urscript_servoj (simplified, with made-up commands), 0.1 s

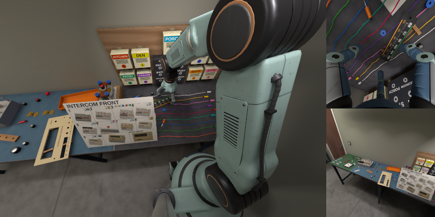R joints -17 25 109 -2 42 3, 442 132 147, -1 -1 -100, 97 26 -2, 94, tips 0 -55 147, 47 27 146, -48 28 147. Torso joints 318. Base. Head -5 60. Camera 35 204 713, 50 -4 -87, -9 -100 0
servoj([-0.2917, 0.4411, 1.9095, -0.0392, 0.7360, 0.0596])
rq_move(86)
set_thumb([0.000, -0.055, 0.147])
set_index([0.047, 0.027, 0.146])
set_middle([-0.048, 0.028, 0.147])
set_torso([0.318])
set_base([0.000, 0.000, 0.0000])
set_head([-0.0873, 1.0487])

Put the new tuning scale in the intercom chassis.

servoj([-0.3329, 0.5885, 1.7860, -0.0359, 0.7053, 0.0432])
rq_move(85)
set_head([-0.0903, 1.0458])
